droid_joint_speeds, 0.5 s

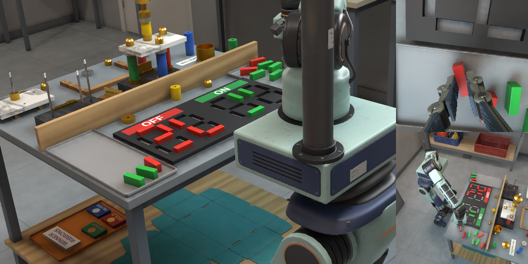R joints 64 61 32 73 -34 55 -138, 455 -440 39, 0 0 -100, 93 37 0, 15. Torso joints 374. Base. Camera -713 952 750, 68 -59 -43, -68 -73 -8

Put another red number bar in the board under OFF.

[-0.01, -0.24, 0.03, 0.21, 0.08, 0.02, 0.16, 0.94, 0.000, 0.000, 0.000, 0.000]
